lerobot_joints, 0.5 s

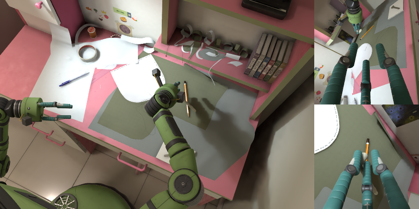R joints 103 34 -110 84 -122 53 -11, 706 -180 85, 74 -3 -68, 66 -20 73, 20. L joints 10 24 15 134 -89 76 -47, 423 123 161, 45 -89 -13, -86 -38 -33, 37. Torso joints 520. Camera 210 -325 1072, 37 17 -92, 42 -91 0
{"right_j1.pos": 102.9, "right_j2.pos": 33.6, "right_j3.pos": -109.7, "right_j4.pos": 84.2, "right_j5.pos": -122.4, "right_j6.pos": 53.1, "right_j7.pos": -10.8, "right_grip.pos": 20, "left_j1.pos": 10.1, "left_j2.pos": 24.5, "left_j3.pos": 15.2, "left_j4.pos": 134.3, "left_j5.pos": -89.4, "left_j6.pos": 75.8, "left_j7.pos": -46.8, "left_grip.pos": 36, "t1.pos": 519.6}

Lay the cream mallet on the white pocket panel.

{"right_j1.pos": 103.1, "right_j2.pos": 43.8, "right_j3.pos": -100.7, "right_j4.pos": 88.3, "right_j5.pos": -97.4, "right_j6.pos": 49.1, "right_j7.pos": -21.0, "right_grip.pos": 0, "left_j1.pos": 31.3, "left_j2.pos": 22.2, "left_j3.pos": -6.5, "left_j4.pos": 118.7, "left_j5.pos": -95.5, "left_j6.pos": 79.2, "left_j7.pos": -59.0, "left_grip.pos": 36, "t1.pos": 518.9}
